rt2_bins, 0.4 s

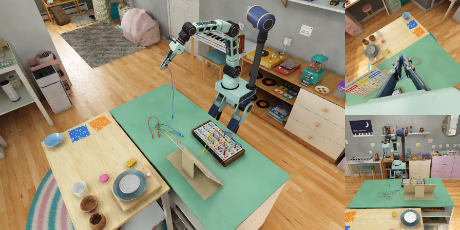R 612 -97 570, 62 -20 -76, -31 -95 0, 8. Base. Camera 1296 1012 1342, -40 -61 -68, -81 59 -6

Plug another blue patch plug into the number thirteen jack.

0 126 119 59 139 161 102 255 128 128 128
